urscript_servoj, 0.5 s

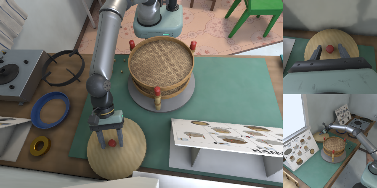R joints 11 56 10 51 10 32 -27, 878 -57 101, 68 13 -72, 19 -98 0, 56. Torso joints 485. Camera 954 124 668, -45 -15 -88, -11 99 -11
servoj([0.2000, 0.9780, 0.1764, 0.8892, 0.1799, 0.5554, -0.4645])
rq_move(125)
set_torso([0.485])

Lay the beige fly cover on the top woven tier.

servoj([0.2036, 0.9792, 0.1823, 0.8876, 0.1807, 0.5577, -0.4739])
rq_move(252)
